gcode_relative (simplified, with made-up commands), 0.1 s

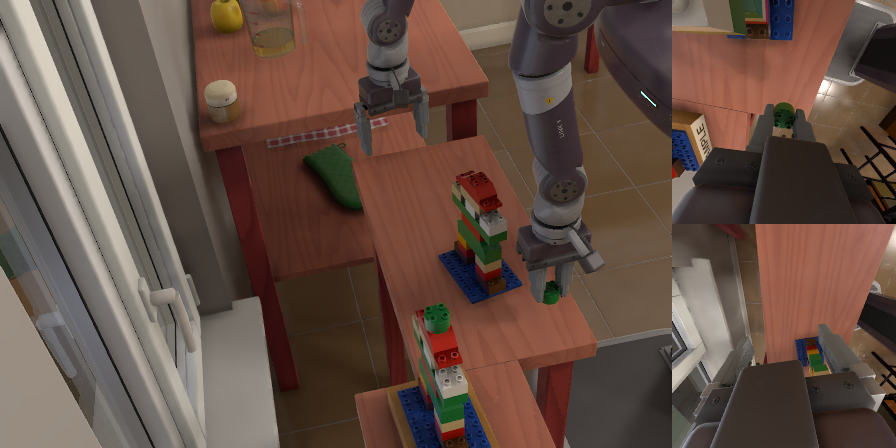R 479 -170 952, 0 0 -100, -98 -21 0, 94. L 308 145 841, 1 0 -100, -100 -5 -1, 29. Base. Camera 656 958 1759, -3 -75 -65, -98 15 -12

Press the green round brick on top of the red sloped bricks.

T2 G91 G1 X5.6 Y-10.5 Z20.9 A-0.1 B0.0 C0.6 S0.0
